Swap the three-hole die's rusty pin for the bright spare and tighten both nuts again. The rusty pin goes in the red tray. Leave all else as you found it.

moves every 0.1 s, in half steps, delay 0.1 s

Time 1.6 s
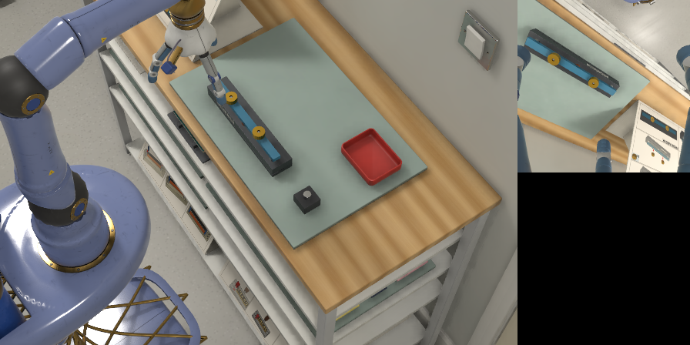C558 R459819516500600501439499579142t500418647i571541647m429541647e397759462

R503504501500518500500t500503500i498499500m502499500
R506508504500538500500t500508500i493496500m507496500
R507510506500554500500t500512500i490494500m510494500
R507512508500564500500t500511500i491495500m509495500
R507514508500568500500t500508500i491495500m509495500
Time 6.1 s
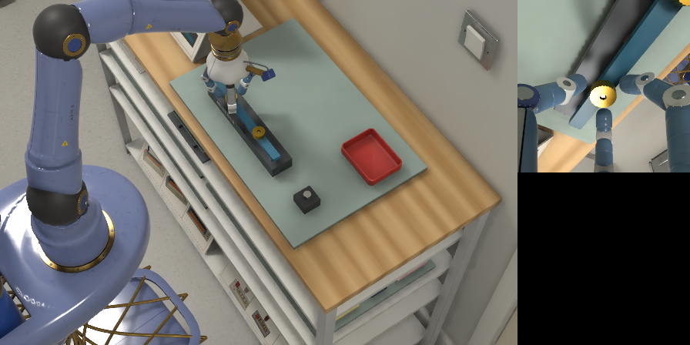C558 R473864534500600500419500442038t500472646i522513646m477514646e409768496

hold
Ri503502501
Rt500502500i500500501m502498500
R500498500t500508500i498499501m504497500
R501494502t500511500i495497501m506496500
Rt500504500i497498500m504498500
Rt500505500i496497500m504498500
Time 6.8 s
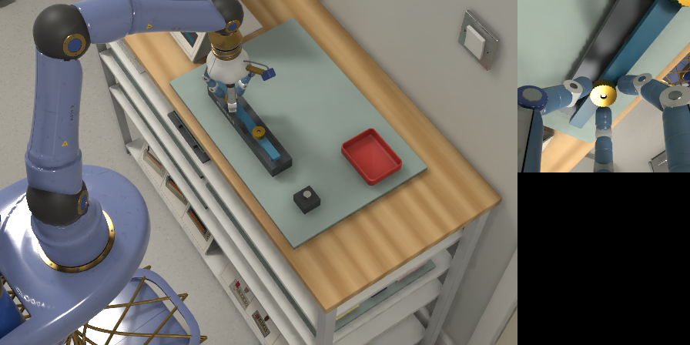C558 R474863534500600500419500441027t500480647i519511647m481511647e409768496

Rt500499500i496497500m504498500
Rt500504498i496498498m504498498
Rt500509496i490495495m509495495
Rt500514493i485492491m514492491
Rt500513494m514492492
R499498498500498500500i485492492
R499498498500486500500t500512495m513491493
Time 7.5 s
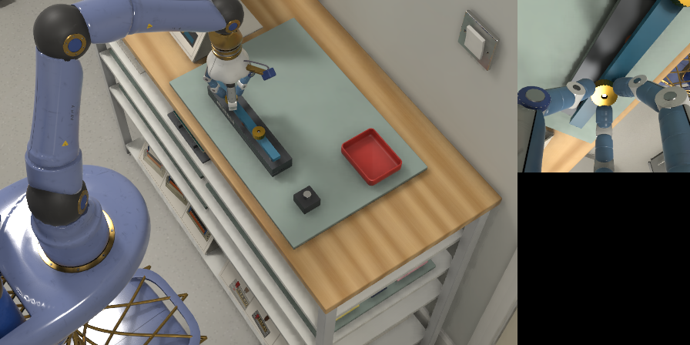C558 R474863534500600500419500441021t500482646i517509646m484510645e409768496

R500498500500470500500
R500498500500450500500m513492493
R500498500500434500500
R500498500501414502500i488489493m515494493
R500498500501400502500
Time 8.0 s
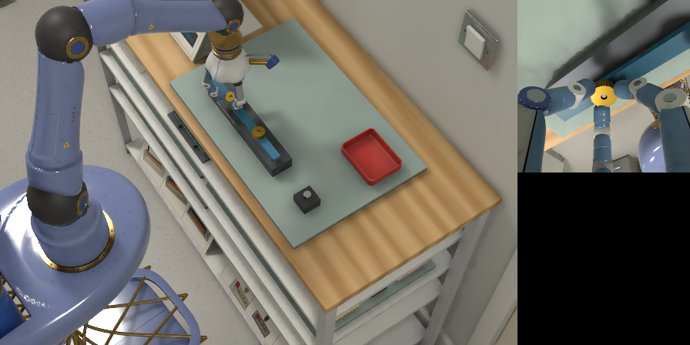C558 R474863534500600500460500408021t500482646i515511645m483508646e411768494

R500498500500392500500
R499498498500392500500i489488493m515494493
R499498498501392502500
R500498500501392502500
R500498500500392500500
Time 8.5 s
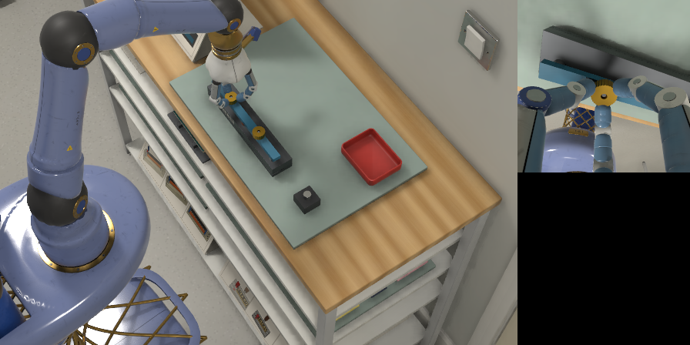C558 R473863534500600500547500412021t500482646i516510646m484509646e413767491

R502498499500392500500
R502498499501392502500
R502498499501392502500
R500498500500390500500
R500498500500390500500
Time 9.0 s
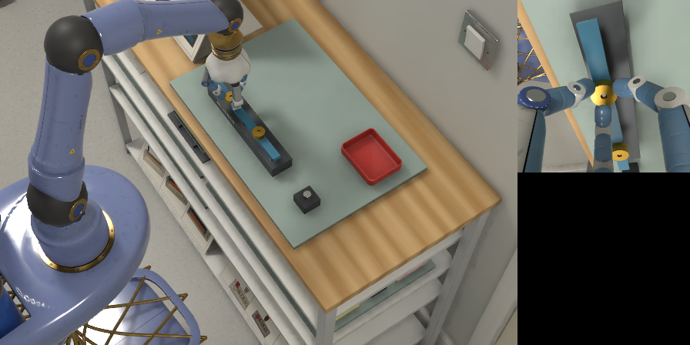C558 R474863534500600500600500493021t500482646i516509646m484509646e415766488

R500498500499390503500
R500498500499394503500
R500498500500392500500m515495492
R500498500500390500500
R500498500501392502500
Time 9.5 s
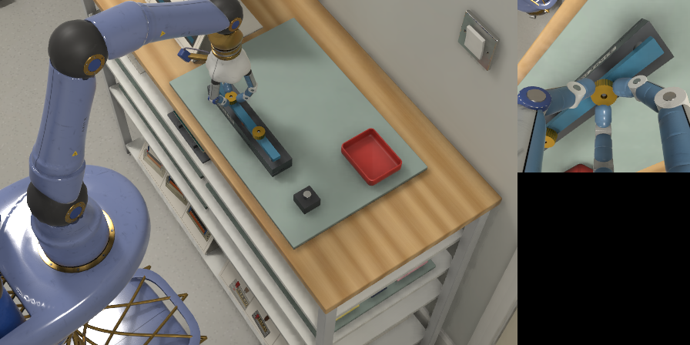C558 R474863534500600500558500582021t500482646i516509646m484509646e417766485

R500498500499392503500
R500498500500392500500
R500498500500392500500i487489492m513494493
R500498500500392500500
R500498500498392501500
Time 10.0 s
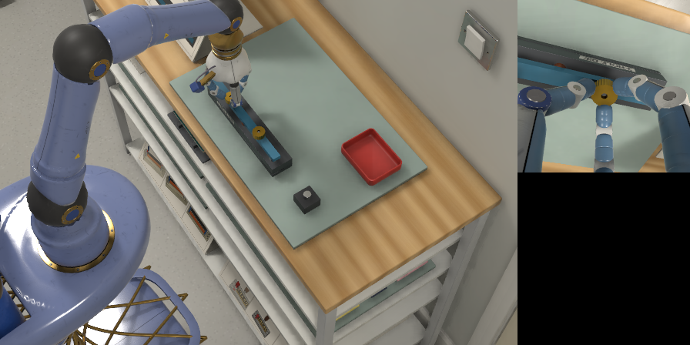C558 R474863534500600500462500592021t500482646i517509646m485509645e419766483

R500498500498390501500
R500498500499392503500
R499498498501394502500
R499498498501390502500
R499498498500390500500
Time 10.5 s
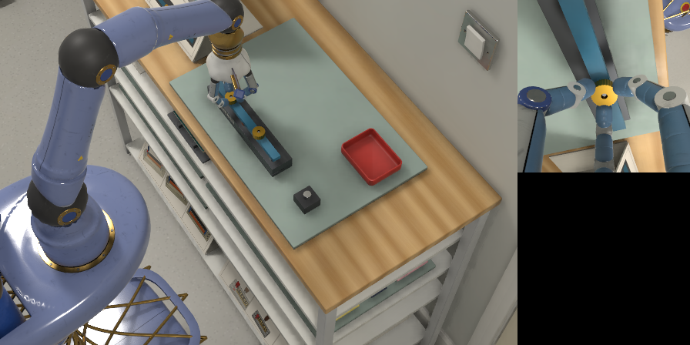C558 R474863534500600500401500517021t500482646i517509646m484509645e422766481

R500498500500396500500
R500498500500418500500
R502498499500442500500
R501498497500454500500
R499500498498458501500e517504487
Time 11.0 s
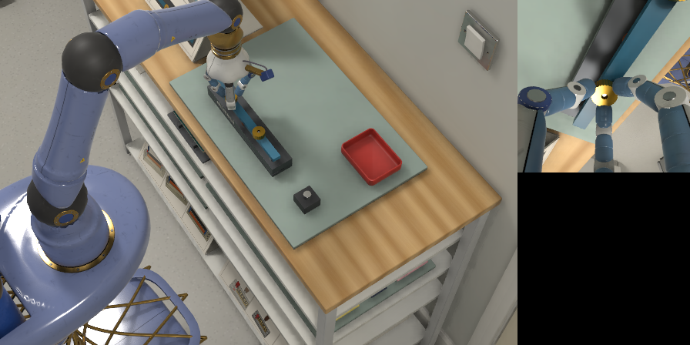C558 R473863534500600500418500443021t500482646i517509646m484510645e423767479

R502502499498460501500t500508496i490493495m509495496e537510469
R502500499501472502500t500503499i497498499m503499499e539510466
R502500499501494502500t500499500i501500500m499500500e523506476
R500500500500542500500t500498500i502500500m500501500e505502496
R500500500501588497500t500498500i502500500m499501500
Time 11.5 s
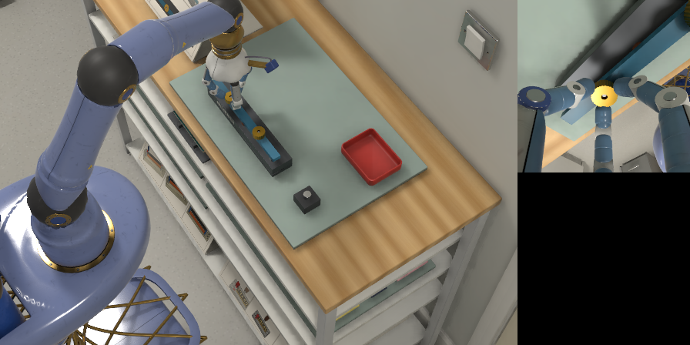C558 R474863534500600500430500428024t500481646i518510646m482510646e430768473

R500500500501608497500t500498500i502501500m499501500
R500500500500608500500t500498500i502502500m498501500
R500500500500608500500t500497500i501501500
R500498500501610497500i501501500
R499498498501608497500
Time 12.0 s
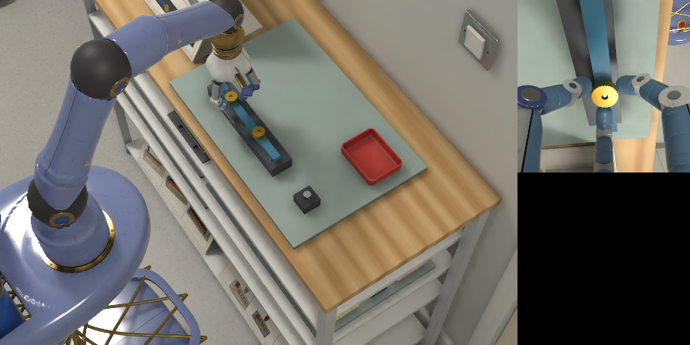C558 R474863534500600500402500519029t500477646i520511646m480512646e427767476

R499500498500608500500t500499500i501501500m499500500
R500500500500610500500
R501498502499610498500
R500498500501608497500
R500500500502608499500
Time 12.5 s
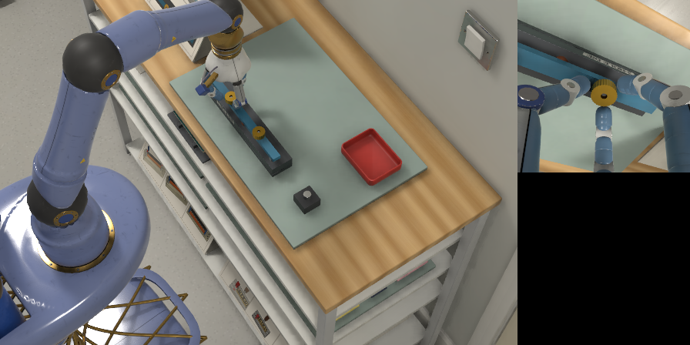C558 R473863534500600500465500594032t500476646i521512646m479512646e424767479

R500500500502606499500
R500500500500608500500
R500498500500608500500
R500498500499610498500
R500500500499610498500
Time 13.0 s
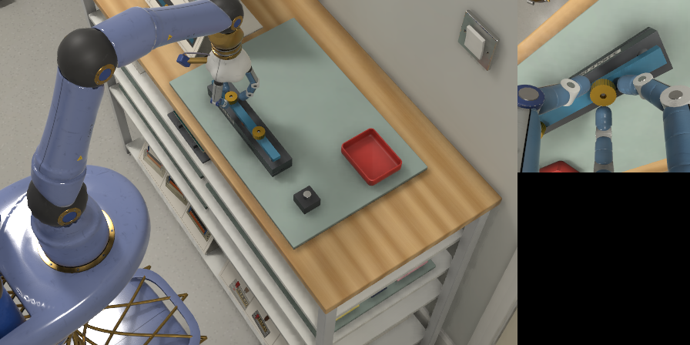C558 R474863534500600500560500580032t500476646i521512646m479512646e421766481

R500500500502608499500
R500500500502610499500
R499500498499610498500
R500500500499608498500
R500500500500608500500
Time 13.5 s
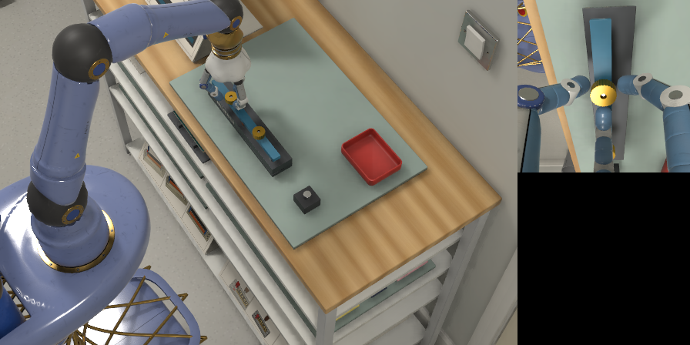C558 R473863534500600500600500490032t500476646i521512646m479512646e419766483

R500498500502606499500
R500498500501608497500
R499500498499610498500
R500500500500608500500
R500500500500606500500
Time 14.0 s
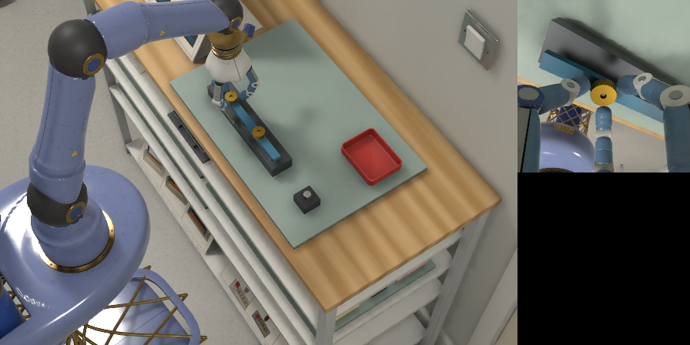C558 R474863534500600500544500410032t500476646i521512646m479512646e417766485

R500500500499608498500
R500500500499610498500
R500498500499602498500t500503500i498499500m502499500
R500498500500578500500t500504500i496498500m504498500
R500500500502554499500t500504500
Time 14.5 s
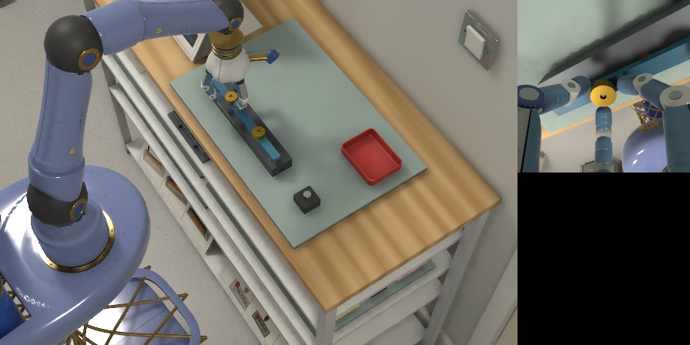C558 R474863534500600500451500413030t500477646i520512646m480512646e415766488

R500500500500546500500t500504500i496498500m504498500
R499500498500544500500t500502500i498499500m501499500e483504523
R500500500500538500500t500504498i495497497m506496497e465508543
R498498501499522498500t500509496i490494495m511493494
hold
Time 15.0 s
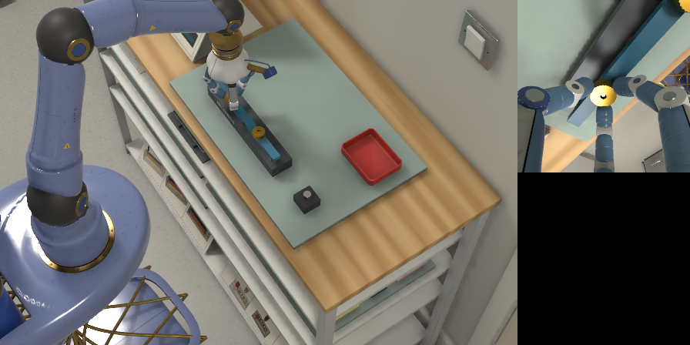C558 R474863534500600500421500439023t500480646i517509646m484511646e411767493

Ri489495495m509493495
Ri490496495
R500498500
hold
hold
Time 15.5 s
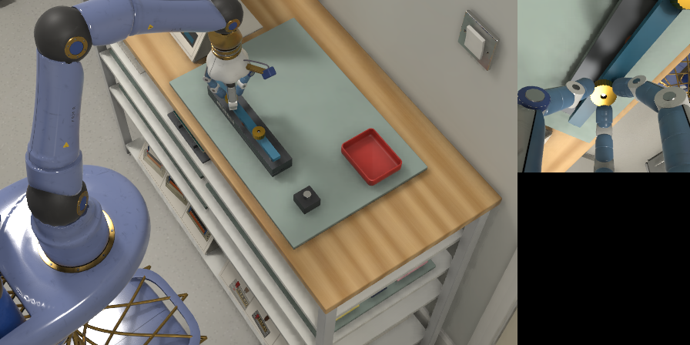C558 R474863534500600500421500439022t500481646i516509646m484510646e410768494

R500496500
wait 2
R500498500501456502500t500509496i489494495m510492495
R500498500501410502500i488494494m511492494
R500496500500394500500t500508496i491494495m509494495
R500496500500392500500t500509496i491493495m512494494
R500498500500392500500t500510495i490492494m513494493
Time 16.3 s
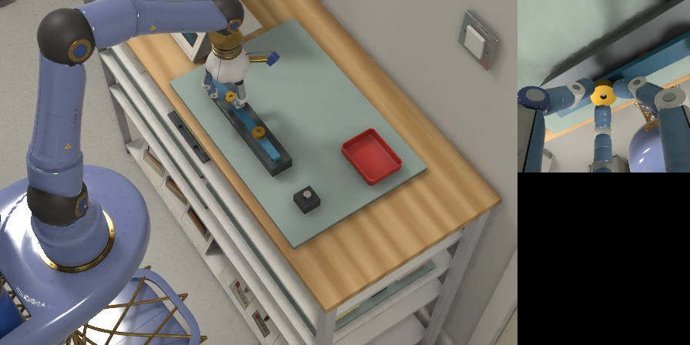C558 R474863534500600500462500408021t500481646i515510646m483508646e411767492

R500498500501392502500m513494494
R500496500501392502500t500509496
R500496500500390500500
R500496500500394500500
R500496500501394502500
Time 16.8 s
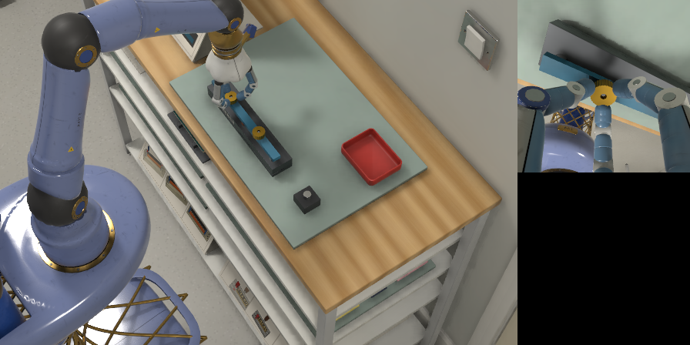C558 R474863534500600500558500419021t500481646i515510646m483509646e414767489

R500498500501392502500
R500498500500392500500i491491495m513495494
R502496499500390500500
R502496499501392502500
R500498500499392503500
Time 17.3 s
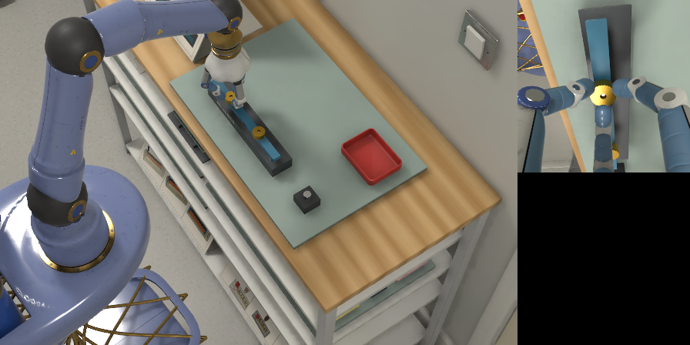C558 R474863534501600500600499506021t500481646i516509646m484509646e416766486

R500498500498392501500
R500498500500392500500
R500498500501392502500
R500498500499392503500
R502498499498392501500
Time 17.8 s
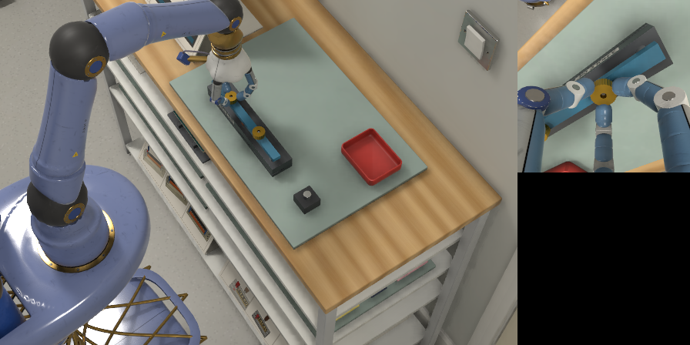C558 R474863534500600500548500588021t500481646i516509646m484509646e418766484

R502498499500392500500
R500498500501392502500
R500498500501392502500i489493494m510494495
R502498499500392500500
R502498499500394500500
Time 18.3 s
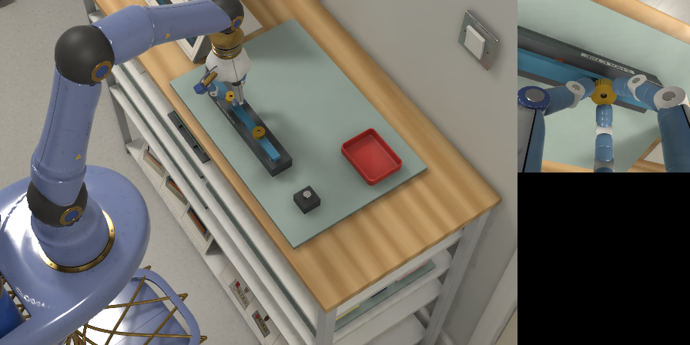C558 R474863534499600500451499587021t500481646i517509646m485509646e420766482

R502498499498394501500
R502498499498392501500
R502498499500390500500
R502498499501392502500
R502498499500396500500
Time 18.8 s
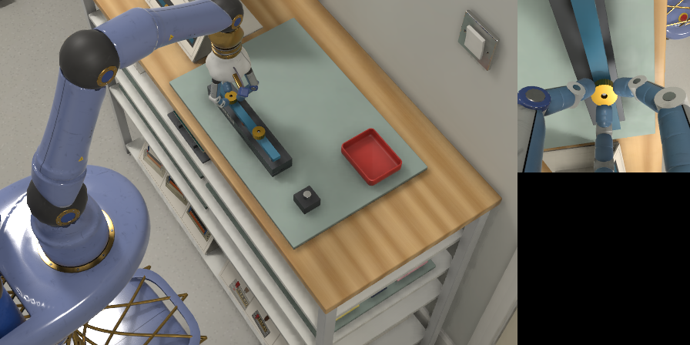C558 R474862534500600500400500506021t500482646i517510646m484510646e422766480

R500498500500418500500
R500498500500442500500
R502498499500454500500
R500500500500456500500t500507497i491492495e513502489
R500500500498460501500t500506497i493494496m508496496e534508472
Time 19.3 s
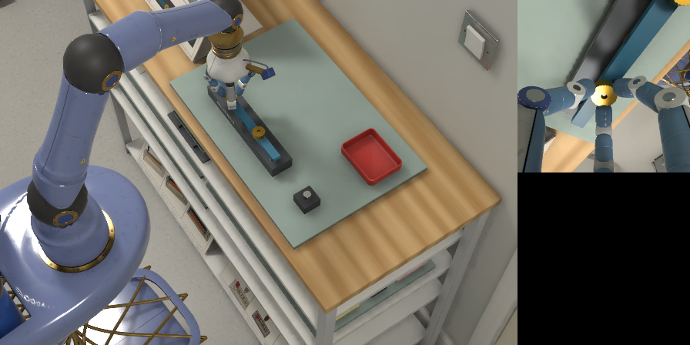C558 R474862534500600500420500440021t500482646i516510646m484510646e424767478

R502500499500472500500t500502499i498498499m502499499e537510469
R502500499500496500500t500499500i500501500m499500500
R500500500500542500500i502501500m499501500e503502497
R500500500502586499500t500498500i502501500m499501500
R500498500502606499500t500498500i502501500m498501500
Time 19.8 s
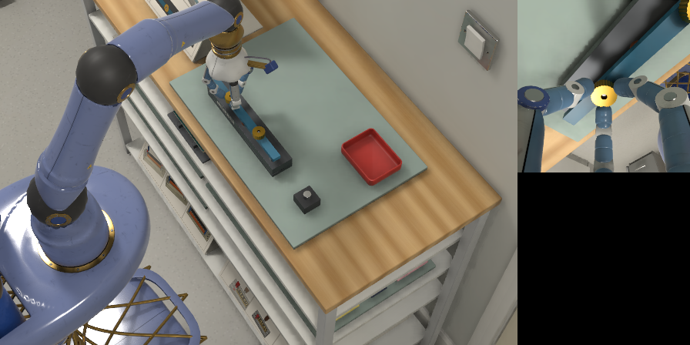C558 R474862534500600500424500435025t500480646i517511646m482511646e429768473

R500498500499608498500t500498500i502501500
R500500500499608498500t500498500
R500500500501608497500t500498500m499501500
R500498500502610499500i501501500
R500500500500610500500t500498500m499500500
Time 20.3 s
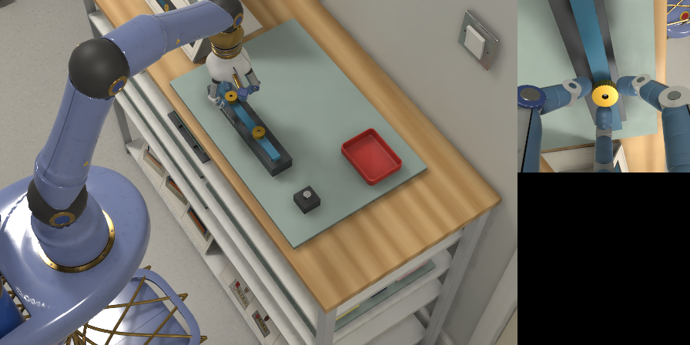C558 R474862534500600500404500528029t500477646i520512646m480512646e426767476

R500500500500608500500i501500500m499500500
R500500500499608498500
R500498500501608497500
R500498500501608497500
R500498500502608499500
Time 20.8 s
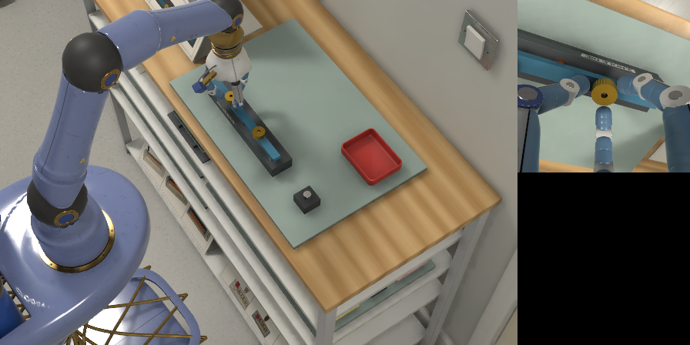C558 R474862534500600500474500597032t500476646i521512646m479512647e423766479

R500500500500608500500
R500500500500608500500
R500500500502608499500
R499500498501608497500
R500500500499608498500
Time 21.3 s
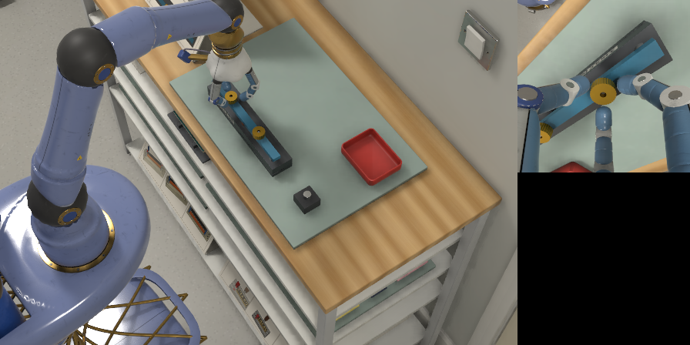C558 R474862534500600500569500573032t500476646i521512646m479512647e421766481

R500500500500608500500
R500500500500608500500
R500498500502608499500
R500498500501606497500
R499500498499608498500
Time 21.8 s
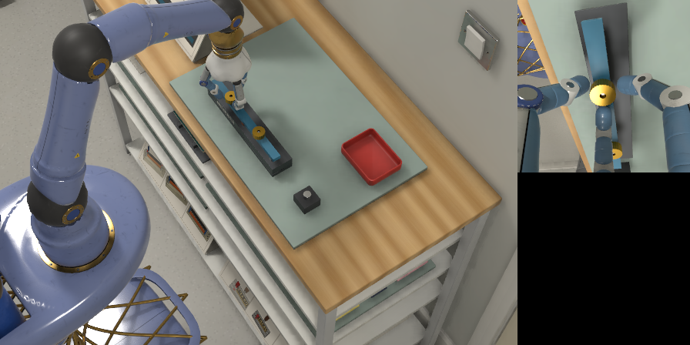C558 R474862534500600500598500481032t500476646i521512646m479512647e419766484

R500500500500610500500
R500500500500610500500
R500500500499608498500
R500500500499608498500
R500500500501608497500
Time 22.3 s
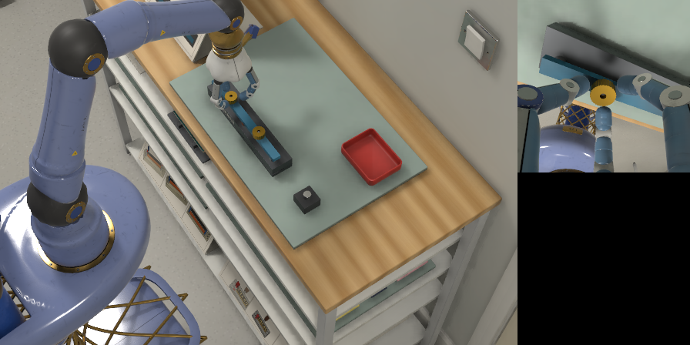C558 R474862534500600500535500406032t500476646i521512646m479512647e417766486

R500498500501608497500
R498498501500602500500t500502500i498499500m503498500
R500500500500580500500t500504500i496498500m504498500
R500500500500558500500m504498500
R500500500500546500500t500504501i496498500m504498500
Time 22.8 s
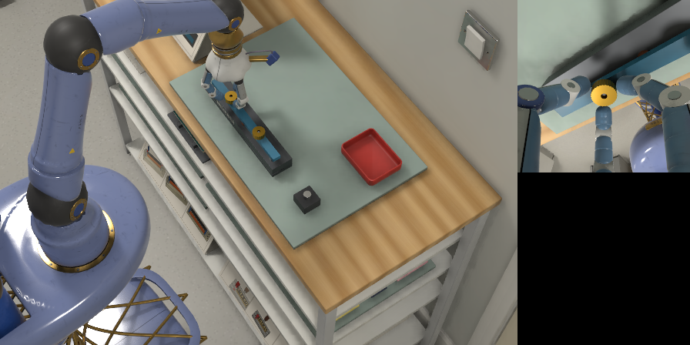C558 R474862534500600500446500416029t500477646i519511646m481511647e415766488

R500502500500544500500t500504501i497498500e481504524
R500500500500538500500t500499500i499500500m501499499e465508543
R498498501500522500500t500503498i495497498m507495497
Rt500507496i489495494m511492494
Rt500506497i490496495m509494495
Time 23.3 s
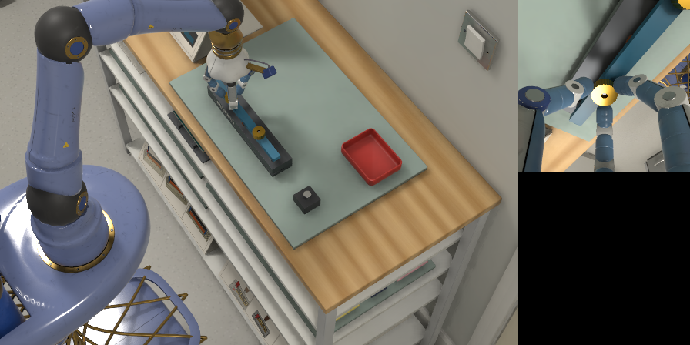C558 R474862534500600500420500440023t500480646i518509647m483510647e410767494

Ri492497496m509495496
R500498500500486500500i491496496m509495495
R500498500500446500500
R500498500500408500500
R502498499500394500500t500506497i491494495m511496495
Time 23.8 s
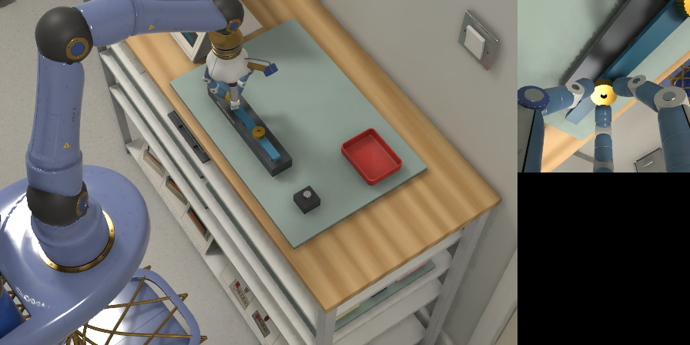C558 R474863534500600500439500421022t500481646i516509646m483509646e411767493

R502498499500394500500t500507497i490493494m513495494
R500498500500394500500t500508497i489492494m514495494
R500498500500392500500m515495493
R500498500501392502500
R502498499501392502500i489492494
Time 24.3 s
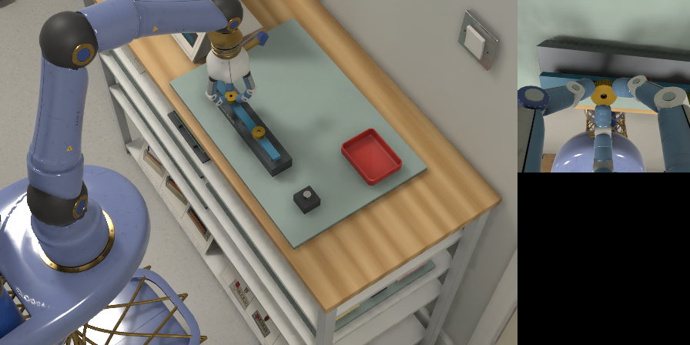C558 R474863534500600500525500403021t500481646i516509646m484509646e413767490

R502498499501392502500
R500498500500394500500
R501498502500392500500
R501498502500392500500
R500498500501392502500
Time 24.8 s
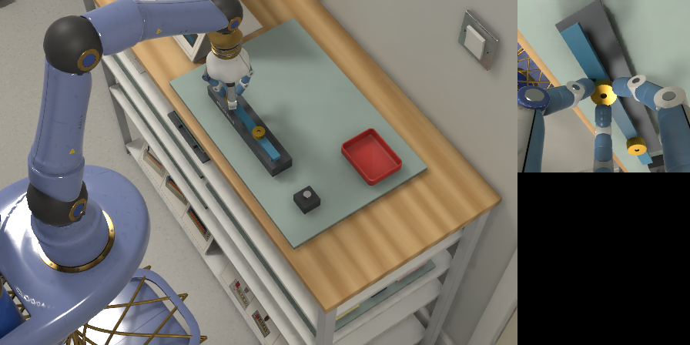C558 R474862534500600500595500470021t500481646i516509646m484509646e415766487

R500498500501392502500
R502498499498394501500
R500498500498394501500
R500498500501392502500t500509496m514496494
R500498500501390502500
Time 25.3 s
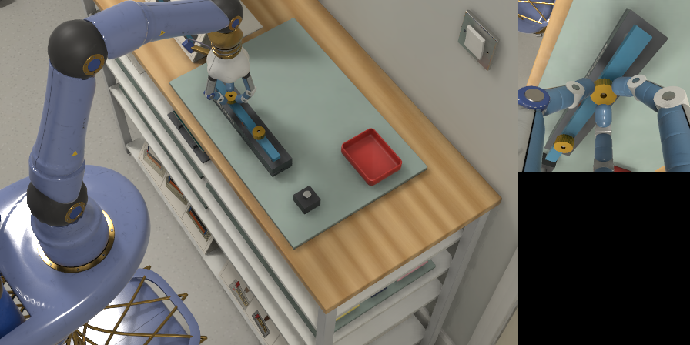C558 R474862534500600500577500564021t500481646i517508646m484509646e417766485

R500498500500392500500
R500498500500392500500
R500498500498392501500
R500498500498392501500
R500498500501390502500
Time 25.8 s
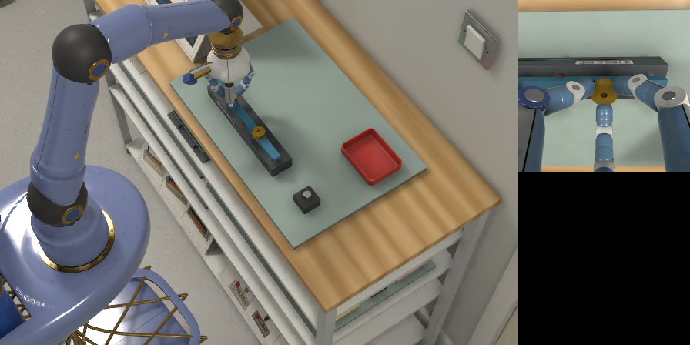C558 R474862534500600500487500599021t500481646i517508646m485510646e419766483

R500498500501392502500
R500498500498392501500
R500498500498392501500
R502498499500392500500
R502498499501392502500
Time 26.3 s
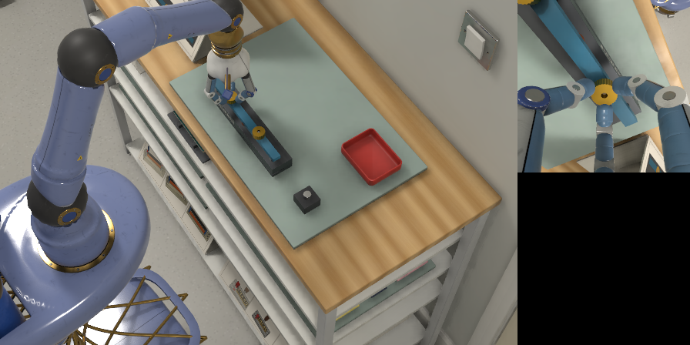C558 R474862534500600500405500532021t500482646i517509646m485510646e422766480

R499498498501392502500
R499500498500400500500
R502498499500424500500
R502498499500444500500
R502500499500454500500
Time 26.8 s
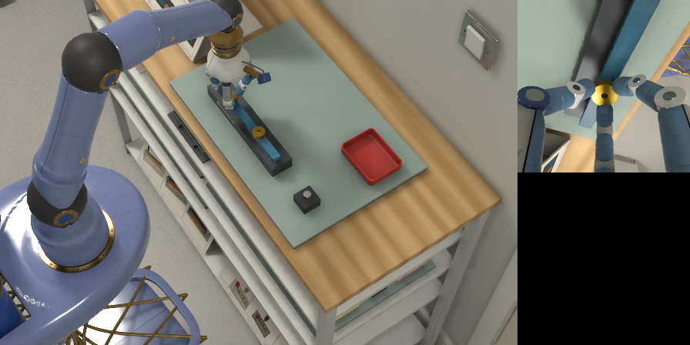C558 R474862534500600500412500453021t500482645i517509646m485510646e424767478

R501502497498456501500e517504487
R502502499498462501500t500504498i493495496m509496496e535510469
R502500499500476500500t500501500i499499500m502499500e537510467
R502500499502506499500t500499500i501500500m499500500
R502500499500554500500t500498500i502501500m499501500
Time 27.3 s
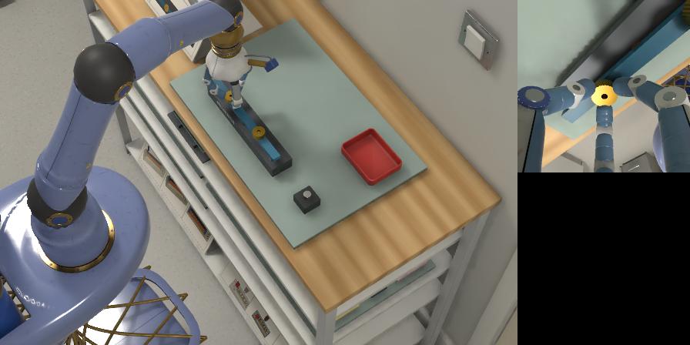C558 R474862534500600500434500425022t500482646i517510646m484510647e429768473

R500500500500592500500t500498500i502501500
R500500500501608497500t500498500i502502500m499500499
R500500500501608497500i502501500
R500500500500608500500
R500500500500608500500
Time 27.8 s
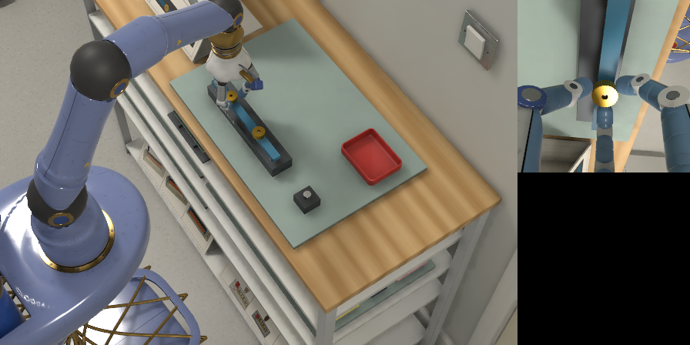C558 R474862534500600500400500492028t500479646i520511646m482512646e427767475

R500498500499610498500t500499500i500501500m498501500
R498498501499608498500t500498500i500501500
R500500500501608497500m498500500
R499500498502608499500
R500498500502608499500
